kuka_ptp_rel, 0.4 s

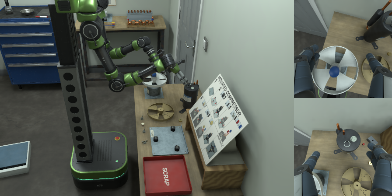R joints 2 13 108 46 -91 79, 638 -141 1058, 60 10 -80, 16 -99 -1, 120, tips 0 -69 145, 12 68 146, -12 68 146. L joints -27 0 123 17 -76 117, 519 14 1040, 52 8 -85, 16 -99 0, 120, tips 0 69 146, 12 -68 147, -12 -68 147. Torso joints 711. Base. Camera 271 -1675 2017, 7 81 -59, 100 -8 1

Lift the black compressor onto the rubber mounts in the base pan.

R: PTP_REL {A1 7.53, A2 -6.72, A3 -7.46, A4 12.39, A5 5.85, A6 -29.37}
R: GRIP(119.0)
L: PTP_REL {A1 0.03, A2 0.17, A3 -0.27, A4 0.04, A5 0.07, A6 -0.04}
